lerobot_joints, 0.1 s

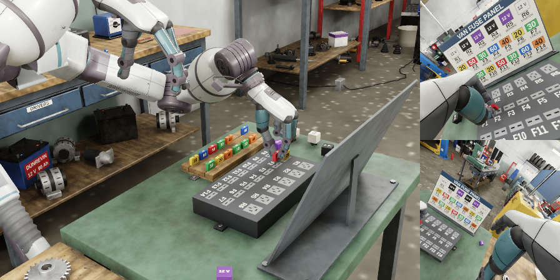R joints 123 19 -60 111 63 -115 77, 653 69 365, 0 0 -100, 100 0 0, 119, tips 21 -14 152, 30 130 154, 6 130 155. L joints 60 54 -13 113 45 -86 31, 733 412 88, 4 0 -100, -99 -9 -4, 0, tips 21 -47 153, 25 -70 155, 9 -56 79. Torso joints 385. Base. Camera 1252 -545 620, -55 72 -42, 81 59 -5
{"right_j1.pos": 123.5, "right_j2.pos": 19.3, "right_j3.pos": -60.0, "right_j4.pos": 111.0, "right_j5.pos": 63.3, "right_j6.pos": -115.2, "right_j7.pos": 76.9, "right_grip.pos": 100, "right_thumb_x.pos": 21.3, "right_thumb_y.pos": -13.6, "right_thumb_z.pos": 151.9, "right_index_x.pos": 29.9, "right_index_y.pos": 129.6, "right_index_z.pos": 153.6, "right_middle_x.pos": 5.7, "right_middle_y.pos": 130.3, "right_middle_z.pos": 154.5, "left_j1.pos": 59.6, "left_j2.pos": 53.9, "left_j3.pos": -12.7, "left_j4.pos": 113.4, "left_j5.pos": 44.7, "left_j6.pos": -85.8, "left_j7.pos": 30.9, "left_grip.pos": 0, "left_thumb_x.pos": 21.2, "left_thumb_y.pos": -47.0, "left_thumb_z.pos": 152.8, "left_index_x.pos": 24.9, "left_index_y.pos": -70.2, "left_index_z.pos": 154.9, "left_middle_x.pos": 8.9, "left_middle_y.pos": -55.7, "left_middle_z.pos": 79.1, "t1.pos": 384.7, "forward.pos": 0.0, "left.pos": 0.0, "turn_left.pos": 0.0}

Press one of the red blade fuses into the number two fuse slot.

{"right_j1.pos": 123.5, "right_j2.pos": 19.3, "right_j3.pos": -60.0, "right_j4.pos": 110.9, "right_j5.pos": 63.3, "right_j6.pos": -115.1, "right_j7.pos": 76.8, "right_grip.pos": 100, "right_thumb_x.pos": 21.2, "right_thumb_y.pos": -13.5, "right_thumb_z.pos": 151.9, "right_index_x.pos": 30.0, "right_index_y.pos": 129.5, "right_index_z.pos": 153.6, "right_middle_x.pos": 5.7, "right_middle_y.pos": 130.2, "right_middle_z.pos": 154.5, "left_j1.pos": 59.0, "left_j2.pos": 53.8, "left_j3.pos": -12.7, "left_j4.pos": 113.3, "left_j5.pos": 44.1, "left_j6.pos": -85.0, "left_j7.pos": 31.1, "left_grip.pos": 0, "left_thumb_x.pos": 24.2, "left_thumb_y.pos": -62.1, "left_thumb_z.pos": 147.8, "left_index_x.pos": 27.2, "left_index_y.pos": -55.4, "left_index_z.pos": 149.6, "left_middle_x.pos": 9.0, "left_middle_y.pos": -54.9, "left_middle_z.pos": 79.6, "t1.pos": 384.7, "forward.pos": 0.0, "left.pos": 0.0, "turn_left.pos": 0.0}
